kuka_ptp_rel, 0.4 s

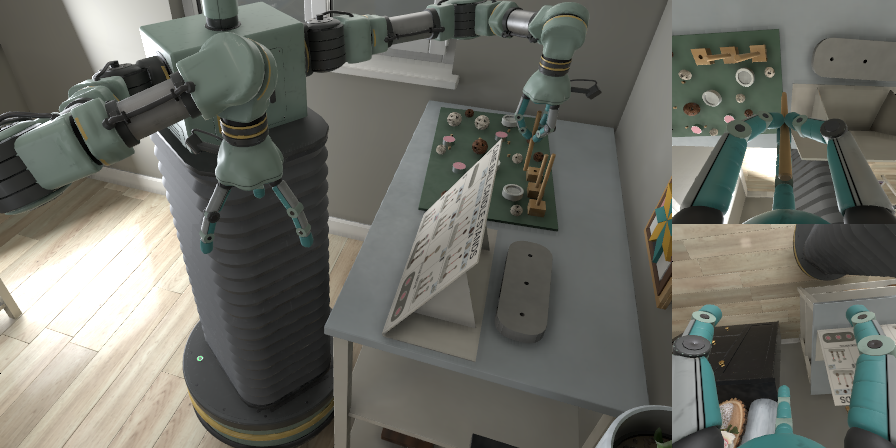R joints 105 37 -77 111 -120 133 119, 424 -156 371, 0 0 -100, 0 100 0, 142, tips 0 -82 147, 71 41 147, -71 41 147. L joints 98 81 -87 92 -134 127 -57, 403 551 274, 0 0 -100, 92 -39 0, 4, tips 0 10 146, 7 -4 146, -10 -6 146. Torso joints 397. Base. Camera 965 -391 857, -63 44 -65, 58 82 0

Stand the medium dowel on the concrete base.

R: PTP_REL {A1 -0.05, A2 -0.01, A3 0.06, A4 0.17, A5 -0.01, A6 0.01, A7 0.17}
L: PTP_REL {A1 -4.37, A2 -11.49, A3 2.38, A4 -1.52, A5 2.08, A6 -3.51, A7 11.00}
L: GRIP(5.6)
L: SET_index({index_x 0.8, index_y -0.9, index_z -0.1})
L: SET_middle({middle_x -0.1, middle_y 1.5, middle_z 0.0})
